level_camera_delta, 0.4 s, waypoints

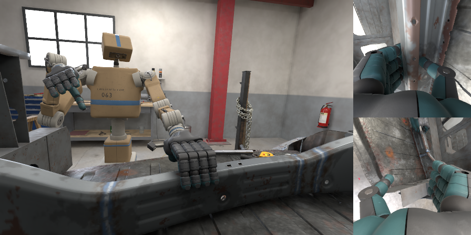R -443 55 723, 60 61 -52, -4 -63 -78, 103, tips 0 -66 180, 43 63 183, 14 63 183, -14 63 183, -43 63 183. L 66 261 428, 30 50 -81, -17 86 47, 29, tips 0 32 180, 43 -23 183, 14 -23 183, -14 -23 183, -43 -23 183. Camera 1217, 1 18 98, 100 -4 0

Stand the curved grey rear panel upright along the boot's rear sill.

R500500500501499499499t500501500i500501500m500501500r500501500l500501500 L500500500499499501477t500492500i500505500m500505500r500508500l500508500
